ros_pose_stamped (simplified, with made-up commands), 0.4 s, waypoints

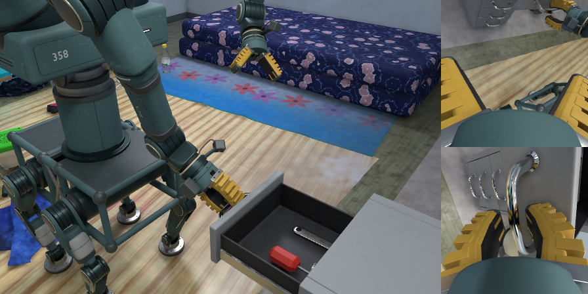R 545 -2 36, 75 21 -63, 64 0 77, 27. L 386 303 194, 54 -55 -64, -44 -83 34, 87. Camera 946 -495 583, -55 64 -54, 76 65 -1
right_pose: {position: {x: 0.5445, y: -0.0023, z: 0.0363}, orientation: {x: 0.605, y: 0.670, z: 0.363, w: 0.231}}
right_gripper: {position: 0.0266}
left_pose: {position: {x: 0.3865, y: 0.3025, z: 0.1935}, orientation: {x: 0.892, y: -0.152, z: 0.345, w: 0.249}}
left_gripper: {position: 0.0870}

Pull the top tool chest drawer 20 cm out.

right_pose: {position: {x: 0.4948, y: -0.0159, z: 0.0781}, orientation: {x: 0.606, y: 0.670, z: 0.363, w: 0.230}}
right_gripper: {position: 0.0667}
left_pose: {position: {x: 0.3863, y: 0.3025, z: 0.1936}, orientation: {x: 0.892, y: -0.152, z: 0.346, w: 0.248}}
